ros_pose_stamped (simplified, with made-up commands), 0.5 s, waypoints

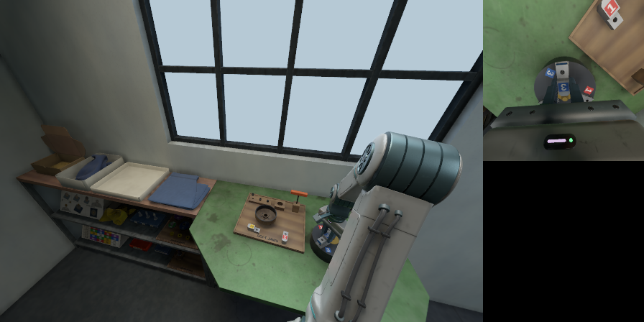R 395 -269 99, 0 0 -100, 96 28 0, 21. Base. Camera 12 137 735, 84 -13 -53, -15 -99 0
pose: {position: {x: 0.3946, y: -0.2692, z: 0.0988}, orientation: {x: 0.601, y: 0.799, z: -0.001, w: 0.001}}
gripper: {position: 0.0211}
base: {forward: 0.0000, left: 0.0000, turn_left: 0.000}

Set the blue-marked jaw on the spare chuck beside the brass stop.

pose: {position: {x: 0.3945, y: -0.2692, z: 0.0938}, orientation: {x: 0.601, y: 0.799, z: -0.001, w: 0.001}}
gripper: {position: 0.0003}
base: {forward: -0.0003, left: 0.0000, turn_left: 0.000}
